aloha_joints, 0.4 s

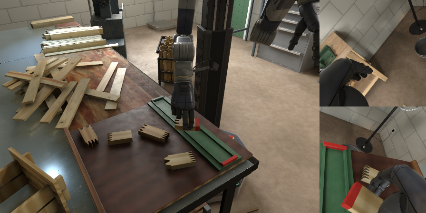R joints 75 5 -58 98 5 -65 -2, 460 -324 96, -2 0 -100, 97 -25 -2, 41, tips 15 17 125, 24 73 125, 6 73 125, -10 42 56, -22 42 51. L joints -45 43 20 98 -30 -102 10, 509 12 325, 0 0 -100, -100 0 0, 96, tips 15 12 123, 21 -106 124, 4 -106 125, -13 -107 122, -28 -104 102. Torso joints 708. Base. Camera 1075 -525 599, -82 14 -56, 19 98 -3
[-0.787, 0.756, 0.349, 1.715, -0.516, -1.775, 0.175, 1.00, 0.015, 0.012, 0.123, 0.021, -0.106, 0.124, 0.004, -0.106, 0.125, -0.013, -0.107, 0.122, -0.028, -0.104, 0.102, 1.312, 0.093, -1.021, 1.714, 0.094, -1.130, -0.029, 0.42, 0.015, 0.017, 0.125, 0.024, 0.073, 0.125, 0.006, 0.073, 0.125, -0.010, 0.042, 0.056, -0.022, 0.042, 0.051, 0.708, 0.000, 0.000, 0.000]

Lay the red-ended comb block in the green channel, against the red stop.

[-0.787, 0.753, 0.350, 1.714, -0.514, -1.772, 0.176, 1.00, 0.015, 0.012, 0.123, 0.021, -0.106, 0.124, 0.004, -0.106, 0.125, -0.013, -0.107, 0.122, -0.028, -0.104, 0.102, 0.697, 0.311, -0.882, 1.521, -0.287, -1.364, 0.997, 0.27, 0.017, 0.038, 0.120, 0.023, 0.062, 0.123, 0.006, 0.062, 0.122, -0.010, 0.043, 0.056, -0.021, 0.041, 0.051, 0.709, 0.000, 0.000, 0.000]
